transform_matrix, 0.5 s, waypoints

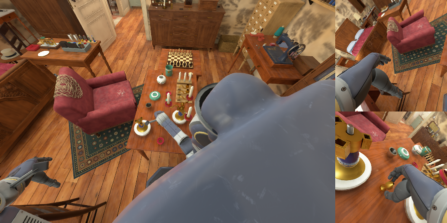R 439 -298 63, 0 0 -100, 89 -45 0, 37, tips 15 21 124, 24 74 125, 6 73 125, -10 40 66, -22 39 59. L 421 240 385, 0 0 -100, -100 0 0, 96, tips 15 12 123, 21 -106 124, 4 -106 125, -13 -107 122, -28 -104 102. Base. Head -45 57. Camera 82 -49 872, 38 -38 -84, -71 -71 0
right matrix: 0.455 0.891 0.000 0.439 0.891 -0.455 0.003 -0.298 0.003 -0.002 -1.000 0.063; gripper: 0.037; thumb: 0.015 0.021 0.124; index: 0.024 0.074 0.125; middle: 0.006 0.073 0.125; ring: -0.010 0.040 0.066; little: -0.022 0.039 0.059
left matrix: 0.000 -1.000 -0.002 0.421 -1.000 0.000 -0.001 0.240 0.001 0.002 -1.000 0.385; gripper: 0.096; thumb: 0.015 0.012 0.123; index: 0.021 -0.106 0.124; middle: 0.004 -0.106 0.125; ring: -0.013 -0.107 0.122; little: -0.028 -0.104 0.102
base: 0.000 0.000 0.000
head: -0.785 1.001

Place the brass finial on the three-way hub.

right matrix: 0.455 0.891 -0.001 0.439 0.891 -0.455 0.003 -0.299 0.002 -0.002 -1.000 0.059; gripper: 0.021; thumb: 0.015 0.027 0.124; index: 0.024 0.066 0.125; middle: 0.006 0.065 0.125; ring: -0.010 0.040 0.065; little: -0.021 0.039 0.059
left matrix: 0.000 -1.000 -0.001 0.420 -1.000 0.000 -0.001 0.240 0.001 0.001 -1.000 0.386
